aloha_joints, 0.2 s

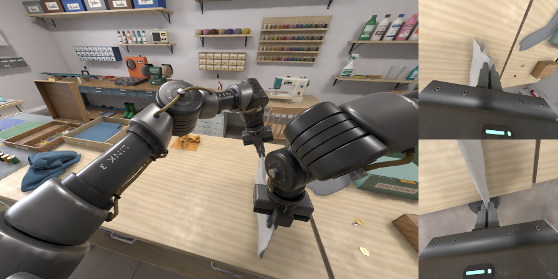R joints 123 12 -100 135 -68 23 34, 354 -99 1058, -1 -7 -100, 0 -100 7, 3. L joints 107 -11 -111 47 -60 39 -21, 637 -94 1055, -1 -38 -93, 0 -93 38, 3. Torso joints 736. Base. Camera 148 20 1449, 80 19 -58, 23 -97 0
[1.873, -0.187, -1.937, 0.820, -1.055, 0.688, -0.363, 0.02, 2.148, 0.202, -1.740, 2.353, -1.188, 0.399, 0.592, 0.02, 0.736, 0.000, 0.000, 0.000]

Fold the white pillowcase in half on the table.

[1.871, -0.191, -1.944, 0.807, -1.052, 0.696, -0.368, 0.00, 2.146, 0.201, -1.744, 2.346, -1.191, 0.399, 0.585, 0.00, 0.736, -0.038, 0.000, 0.001]
